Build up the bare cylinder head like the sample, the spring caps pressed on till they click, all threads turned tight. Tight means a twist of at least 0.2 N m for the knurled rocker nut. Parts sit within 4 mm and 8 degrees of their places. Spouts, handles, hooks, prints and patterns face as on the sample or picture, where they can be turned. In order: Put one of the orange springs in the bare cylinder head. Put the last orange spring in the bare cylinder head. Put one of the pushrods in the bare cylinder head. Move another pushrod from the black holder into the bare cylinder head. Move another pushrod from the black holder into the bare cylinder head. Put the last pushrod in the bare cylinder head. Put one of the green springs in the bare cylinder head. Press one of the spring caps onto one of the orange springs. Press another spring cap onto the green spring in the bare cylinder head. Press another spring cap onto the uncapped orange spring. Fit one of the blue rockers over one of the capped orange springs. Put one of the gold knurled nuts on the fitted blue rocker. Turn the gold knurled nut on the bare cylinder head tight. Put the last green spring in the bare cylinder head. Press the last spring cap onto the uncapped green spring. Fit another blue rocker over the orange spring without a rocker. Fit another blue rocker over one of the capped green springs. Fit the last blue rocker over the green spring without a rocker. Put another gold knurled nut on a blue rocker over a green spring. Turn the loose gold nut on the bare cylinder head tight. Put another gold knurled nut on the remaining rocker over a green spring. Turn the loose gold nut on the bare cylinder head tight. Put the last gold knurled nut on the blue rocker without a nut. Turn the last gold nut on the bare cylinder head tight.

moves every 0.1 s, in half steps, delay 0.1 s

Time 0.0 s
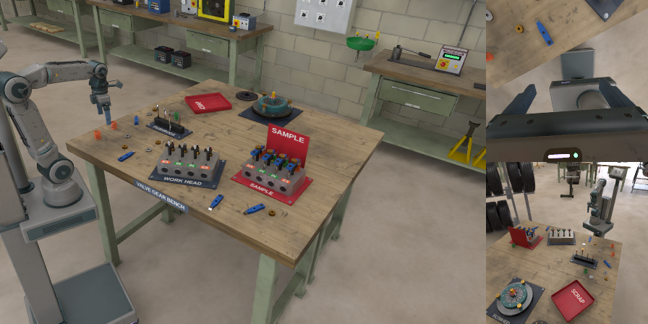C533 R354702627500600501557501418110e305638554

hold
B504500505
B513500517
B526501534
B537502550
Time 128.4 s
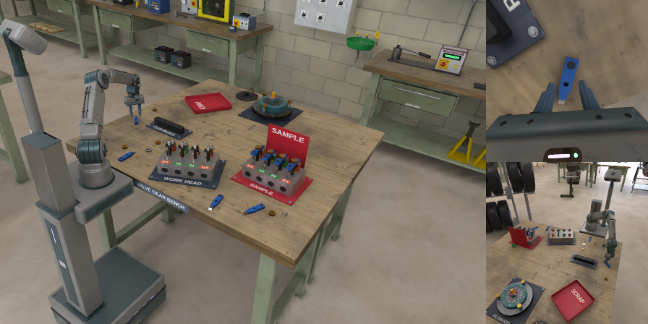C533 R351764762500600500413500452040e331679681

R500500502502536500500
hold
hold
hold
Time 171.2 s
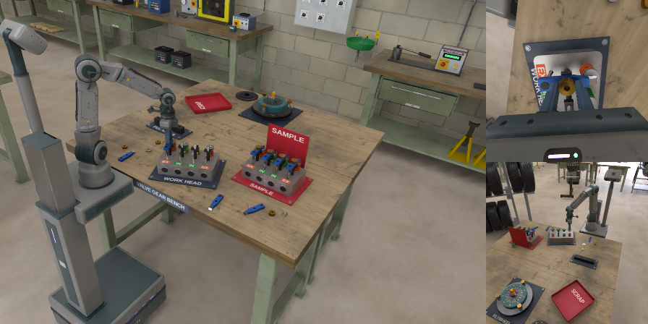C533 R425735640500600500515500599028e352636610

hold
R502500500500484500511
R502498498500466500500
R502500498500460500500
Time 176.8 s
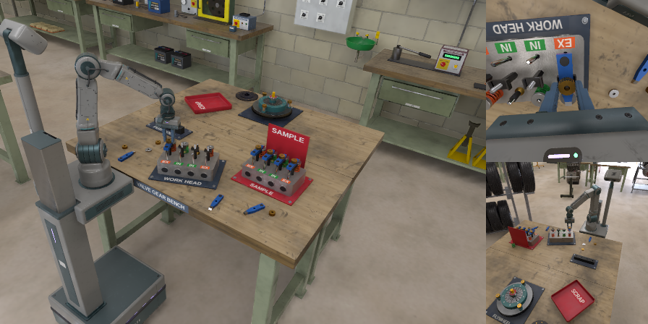C533 R425735640500600501403500524028e349637618

R501500496498588500500
R501500496498566500500
R501500496498536498500
hold
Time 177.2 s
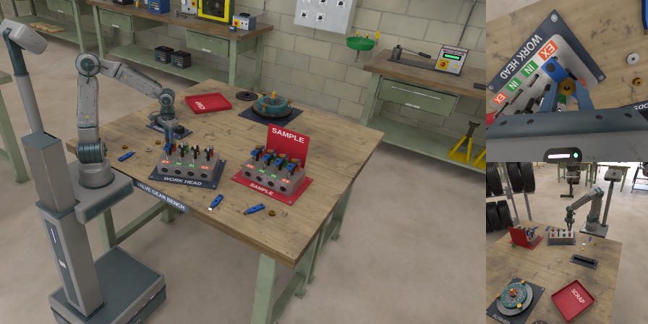C533 R425735640500600501432499573028e345640631

R499500496498502500500
hold
hold
R499500496498472500511
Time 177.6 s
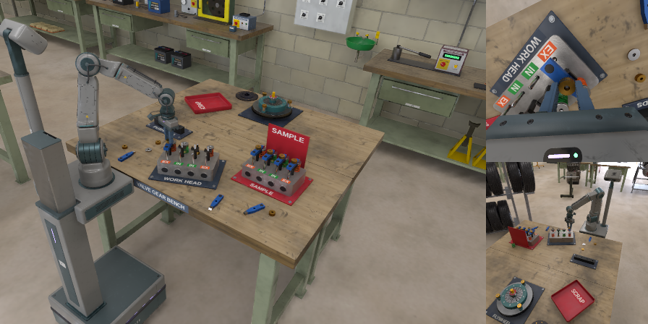C533 R425735640500600501434499575028e345640632

R499498496498444500500
R499498496498420500500e516486436
R500498500500402500500
R502498500500394500500
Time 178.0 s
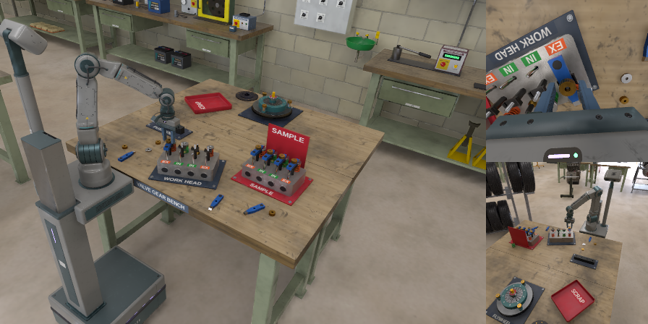C533 R425735640500600500404500528039e348638620

R502498500500394500500
R500498502500394502500
R498498500500394502500
R500500500500394502500
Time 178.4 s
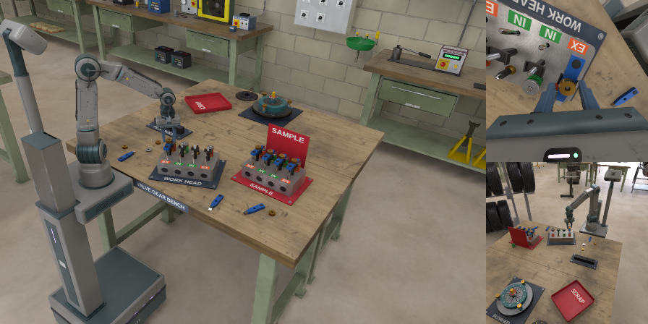C533 R425734640500600500409500459039e350637614

R500500500500394502500
R500500502500394500500
R500500500500394500500
R500500498500394502500
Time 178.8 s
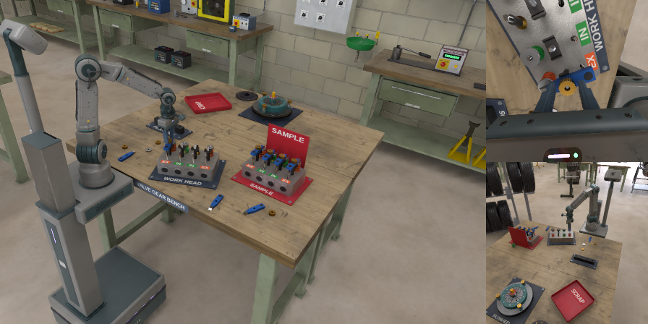C533 R425734640500600500466500406039e351637612

R500500500500394502500
R500500500500394502500
R500500500500394502500
R500500500502394500500
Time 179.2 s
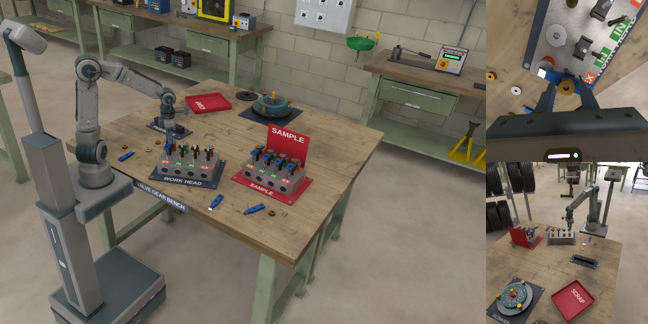C533 R425734639500600500544500410039e352637611

R500500500502394500500
R500500498500394502500
R500500500498394502500
R500502502500394500500
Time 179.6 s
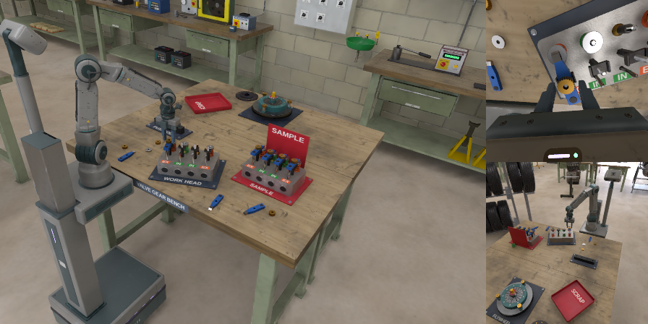C533 R425734640500600499598500479039e352637610

R500502500502394500500
R500500498500394500500
R500500500500394500500
R500502502500394502500
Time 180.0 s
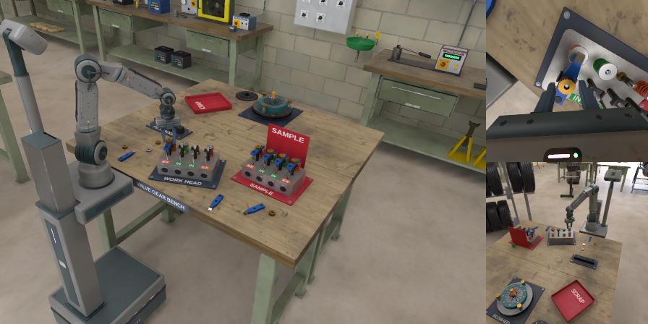C533 R425735640501600500583500556039e352637609

R500502500500398502500
R500502500500414500500
R500502500500438500486
R500500500500488500500
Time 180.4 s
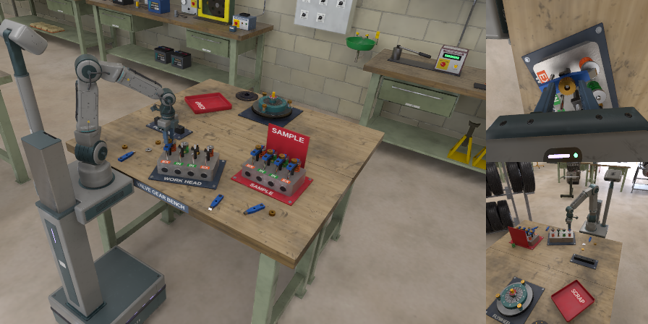C533 R425735640501600500533500594029e352637610

R500500498500540500500
R500500498500576500500
R500500498500596500500
R500500500500604498500e498500509
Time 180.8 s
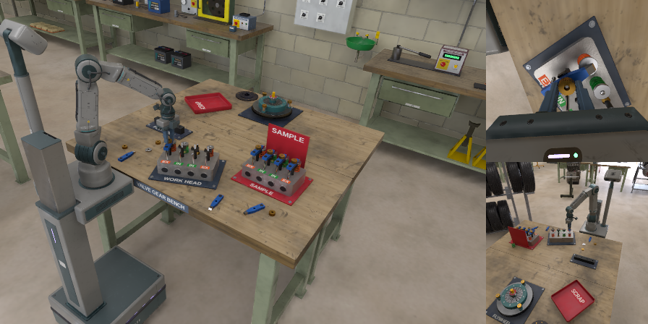C533 R425735640500600500566500575029e352637610

R500500500500604498500
R500500500500604498500
R502500500500606498500
R502500500500606498500
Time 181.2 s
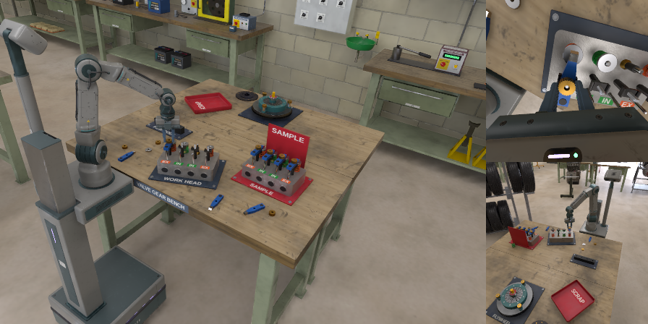C533 R425735640500600500600500505029e352637611

R502500500500604498500
R502500500498604498500
R502500500498606498500
R502500500500606498500
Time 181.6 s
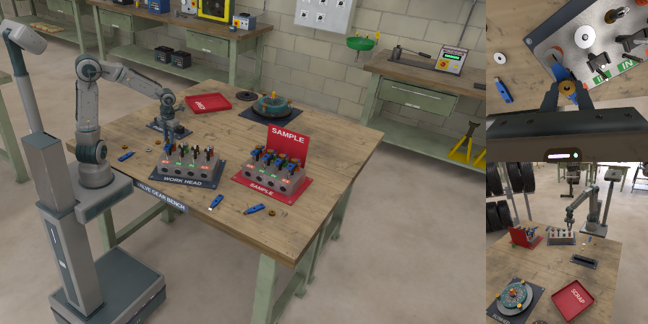C533 R425735640499600500574500432029e352637611

R504500499500604498500
R504500499498604498500e496502513
R504500499498606498500
R504500497498606498500
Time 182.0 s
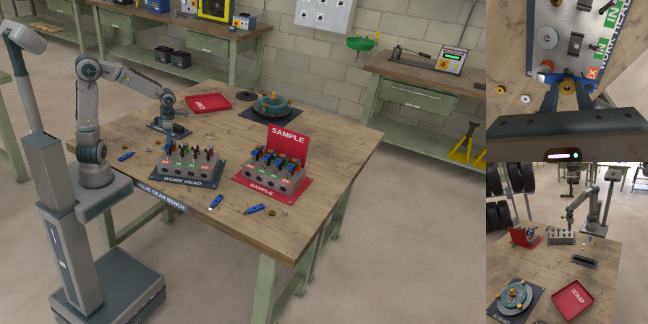C533 R424735640499600500503500400029e352637612

R504500497498606498500
R504500497498604498500e495500515
R504500497498604498500
R504500497498606498500
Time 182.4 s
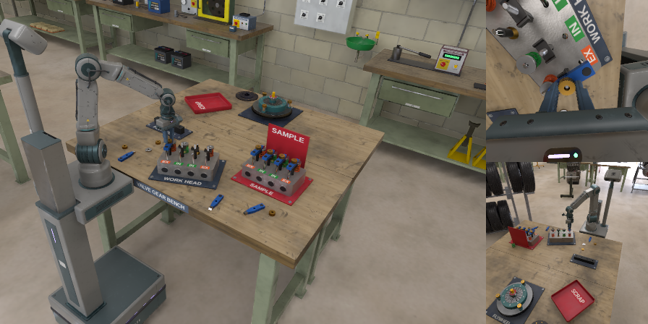C533 R425735640499600501431500427029e351637614

R504500497498606498500e488504533
R503500495498604498500
R501500496498604498500
R501500496498606498500
